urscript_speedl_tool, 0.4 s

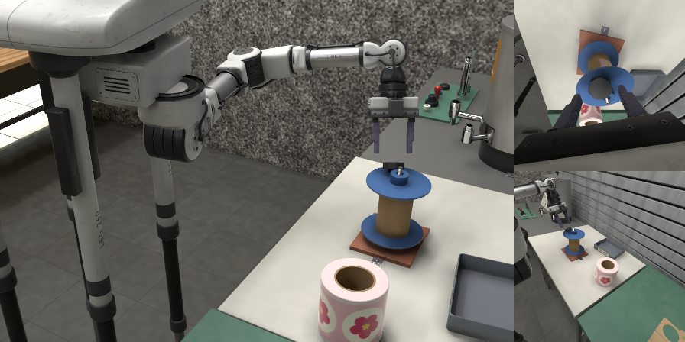R 327 641 1255, 1 91 -42, 100 -4 -6, 66. Base. Camera 867, 0 49 87, 100 0 0

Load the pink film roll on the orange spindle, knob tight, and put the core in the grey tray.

speedl(in_tool([-0.005, 0.004, 0.003, 0.01, -0.06, 0.04]), a=5)
rq_move(103)
set_base([0.000, 0.000, 0.000])
